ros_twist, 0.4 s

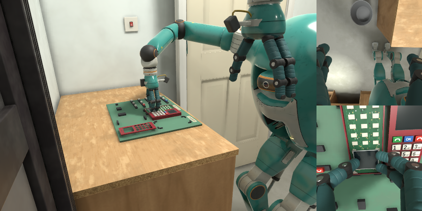R 501 -289 32, -1 2 -100, -4 100 2, 26, tips 0 -25 144, 12 19 145, -12 18 145. L 412 218 242, 0 0 -100, 0 -100 0, 126, tips 0 75 145, 12 -74 147, -12 -74 147. Base. Camera 735 570 354, -27 -90 -33, -95 31 -5

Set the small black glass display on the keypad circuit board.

right_twist: {linear: {x: 0.001, y: 0.002, z: 0.033}, angular: {x: 0.00, y: 0.00, z: 0.00}}
right_gripper: {position: 0.011}
right_thumb: {thumb_x: 0.000, thumb_y: 0.000, thumb_z: 0.000}
right_index: {index_x: 0.000, index_y: 0.000, index_z: 0.000}
right_middle: {middle_x: 0.000, middle_y: 0.000, middle_z: 0.000}
left_twist: {linear: {x: 0.000, y: 0.000, z: 0.000}, angular: {x: 0.00, y: 0.00, z: 0.00}}
left_gripper: {position: 0.126}
left_thumb: {thumb_x: 0.000, thumb_y: 0.000, thumb_z: 0.000}
left_index: {index_x: 0.000, index_y: 0.000, index_z: 0.000}
left_middle: {middle_x: 0.000, middle_y: 0.000, middle_z: 0.000}
cmd_vel: {linear: {x: 0.000, y: 0.000}, angular: {z: 0.000}}
